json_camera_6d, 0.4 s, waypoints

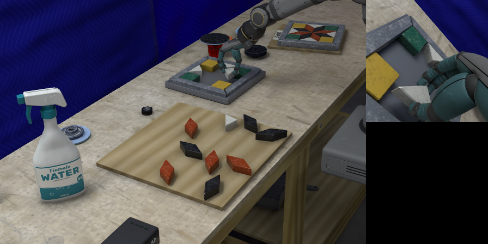R 143 -158 1800, 4 87 49, -81 -26 52, 22, tips 13 22 104, 21 56 105, 5 56 105. Base. Camera 802, -4 -87 -49
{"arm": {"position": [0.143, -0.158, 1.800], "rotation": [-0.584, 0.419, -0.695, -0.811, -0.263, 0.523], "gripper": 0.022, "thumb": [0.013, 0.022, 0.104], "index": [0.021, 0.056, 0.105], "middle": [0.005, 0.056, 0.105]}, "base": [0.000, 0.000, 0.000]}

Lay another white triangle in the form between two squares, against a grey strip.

{"arm": {"position": [0.144, -0.141, 1.810], "rotation": [-0.584, 0.419, -0.695, -0.811, -0.263, 0.523], "gripper": 0.007, "thumb": [0.014, 0.035, 0.100], "index": [0.019, 0.049, 0.103], "middle": [0.005, 0.049, 0.103]}, "base": [0.000, 0.000, 0.000]}
